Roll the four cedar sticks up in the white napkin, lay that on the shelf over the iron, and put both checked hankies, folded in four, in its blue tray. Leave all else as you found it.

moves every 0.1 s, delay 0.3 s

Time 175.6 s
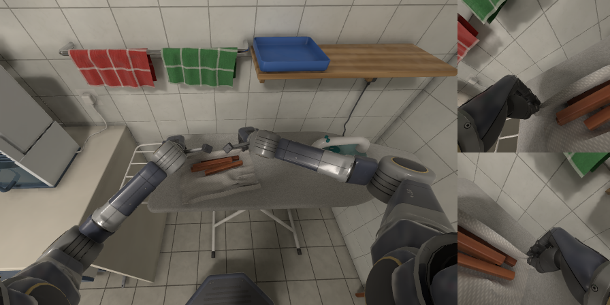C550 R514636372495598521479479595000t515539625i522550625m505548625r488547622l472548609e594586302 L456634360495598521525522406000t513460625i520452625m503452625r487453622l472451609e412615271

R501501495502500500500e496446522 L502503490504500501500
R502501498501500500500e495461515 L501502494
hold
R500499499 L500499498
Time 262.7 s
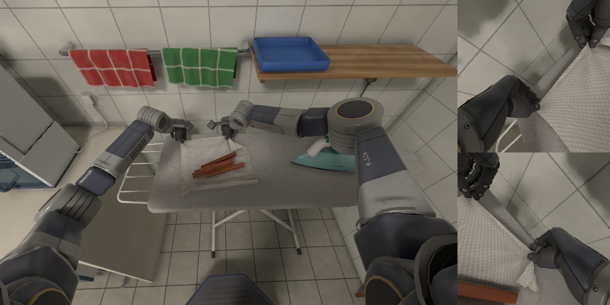C550 R498642392500600500465500594000t518547624i525557627m503544625r488547622l472549610e564562320 L450641387500600500484500401000t515459625i521448626m504450626r487453622l472451609e411598290

R501503495 L500505496
R501503494 L501504495
R501502495 L501503494
R501501496
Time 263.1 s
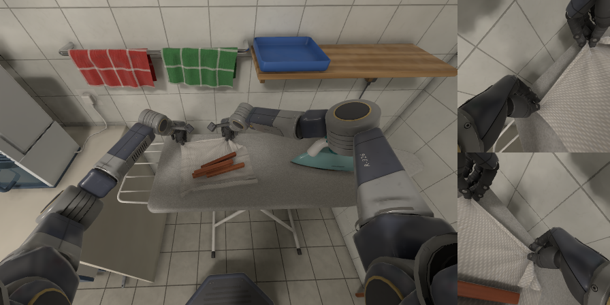C550 R498644392500600500465500594000t518547624i525557627m503544625r488547622l472549610e564563320 L450644387500600500484500401000t515459625i521448626m504450626r487453622l472451609e411599289

L500500498
hold
hold
Rt500522489i495482492m502498497r499502500l500502500
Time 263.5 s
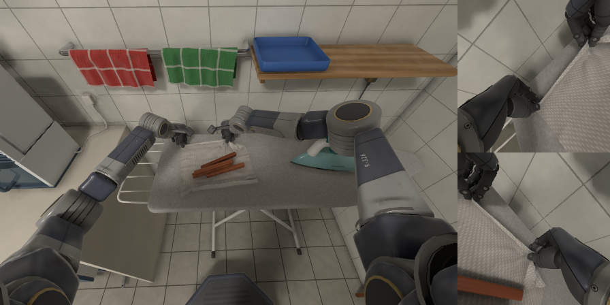C550 R498646391500600500465500594000t518547624i525557627m503544625r488547622l472549610e564563320 L450646385500600500484500401000t515459625i521448626m504450626r487453622l472451609e411601288

R501499500t498504497i496494497m500509501r499512501l497510501
R501498500t497482500i496509498m500521501r499520501l498519501
R500498499t497473501i497514498m500523501r500520500l500519500
R500498499t497471501i498515498m501520500r501512499
R500497498t499486500i499508500r501508499l501507499
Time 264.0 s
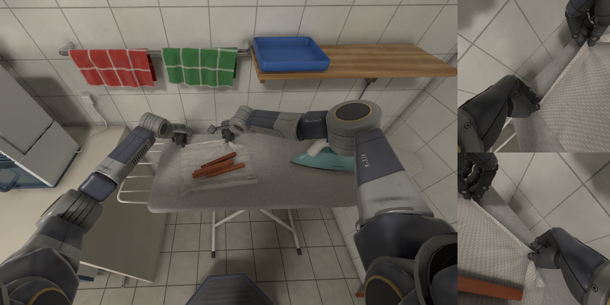C550 R498646391500600501465500594000t518548623i524560627m504549624r487554622l470555610e564563320 L450646385500600500484500401000t515459625i521448626m504450626r487453622l472451609e411601288

R501495498t500496500m500504500l501505499
R502493497t500501500
R504490496i500499500
R505488496t500501500
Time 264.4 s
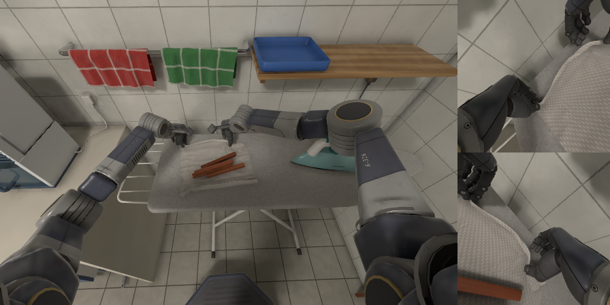C550 R498645391500600501465500594038t515520624i521573625m504573625r488571622l471572610e565562320 L450646385500600500484500401000t515459625i521448626m504450626r487453622l472451609e411601288

R506488495
R507490494
R507491494
R507492493500501500500
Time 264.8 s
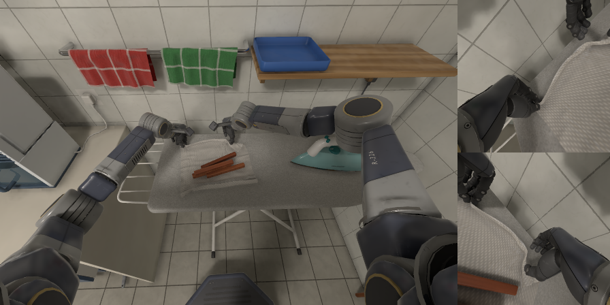C550 R500640390500600501465499594037t515521624i521572625m504573625r488573621l472575609e567560320 L450646385500600500484500401000t515459625i521448626m504450626r487453622l472451609e411601288

R508493492499502500500
R510494491
R511494489500501500500
R510495488500502500500
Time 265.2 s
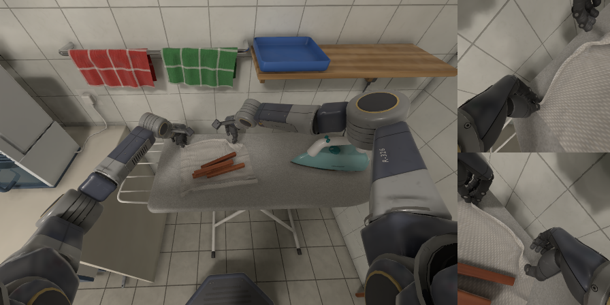C550 R503637388500600500466500594036t515521624i521572625m504573625r488573621l472575609e571556319 L450646385500600500484500401000t515459625i521448626m504450626r487453622l472451609e411601288

R506497492
R502499497500500500500
hold
hold
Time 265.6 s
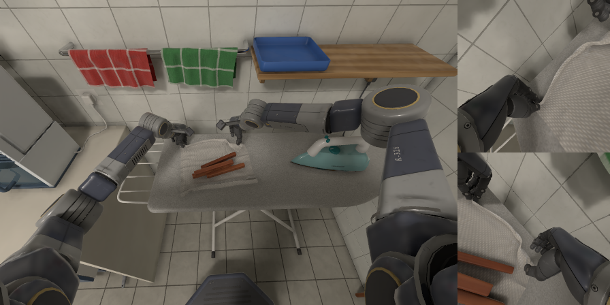C550 R507635384500600500469500595036t515521624i521572625m504573625r488573621l472575609e576553317 L450646385500600500484500401000t515459625i521448626m504450626r487453622l472451609e411601288

R493501501501499500500t500496500i500505500m500504500r500505500l500505500
R487503504503497501500t500492500i500508500m500508500r500508500l500508500
R486504504503496501500m500507500l501506500
R487504504503496501500l501503500
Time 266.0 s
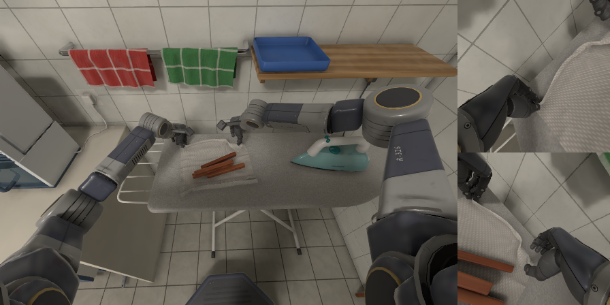C550 R507635384500600500468500595037t515521624i521572625m504573625r488573621l472575609e577553317 L450646385500600500484500401000t515459625i521448626m504450626r487453622l472451609e411601288

R487504504503496502500
R489505504503497501500l500501500
R490504503504497501500
R492504502504496501500
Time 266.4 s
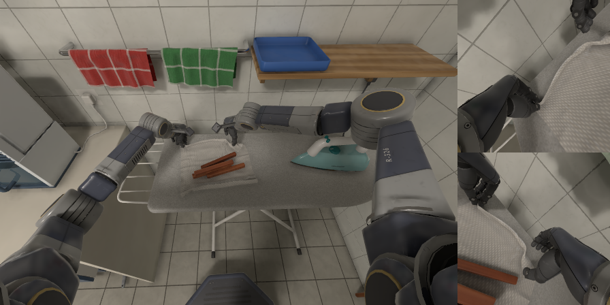C550 R501637386498600504463495593052t515514624i521580625m504580625r488581621l473582609e573555319 L450646385500600500484500401000t515459625i521448626m504450626r487453622l472451609e411601288

R493505501503496502500
R495505501503497502500
R497505501
R497506501
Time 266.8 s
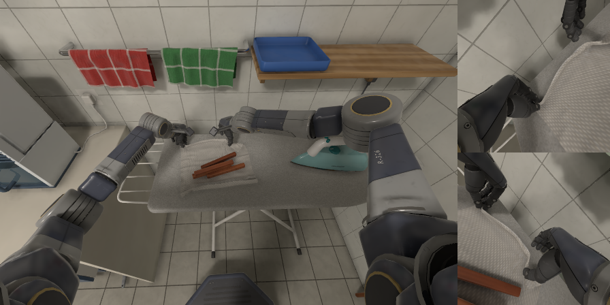C550 R496639388496599509458490590052t515513624i521580625m504580625r488581621l473583609e570558319 L450646385500600500484500401000t515459625i521448626m504450626r487453622l472451609e411601288

R497508501
R498508500
R498507499
R499506500
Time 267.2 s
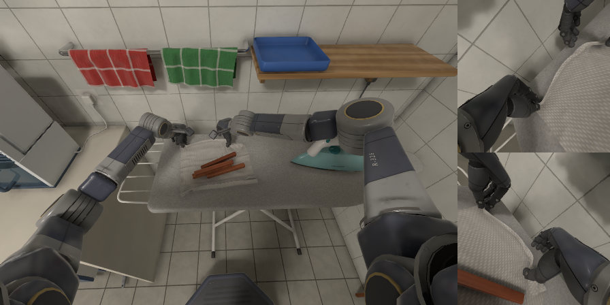C550 R494642389494599511456488589052t515513624i521580625m504580625r488581621l473583609e569561320 L450646385500600500484500401000t515459625i521448626m504450626r487453622l472451609e411601288

R499505500
R500503500
R502502501
R503501502
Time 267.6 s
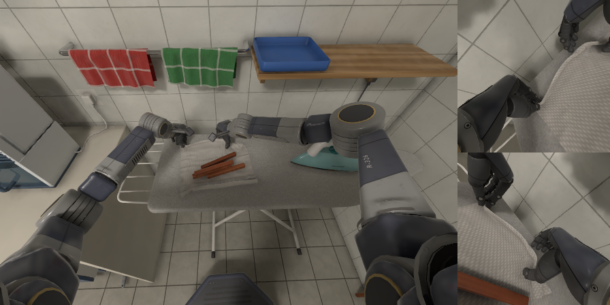C550 R494646390494599511456488589052t515513624i521580625m504580625r488581621l473583609e567563320 L450646385500600500484500401000t515459625i521448626m504450626r487453622l472451609e411601288

R505500502
R507499502
R509499502
R510499503
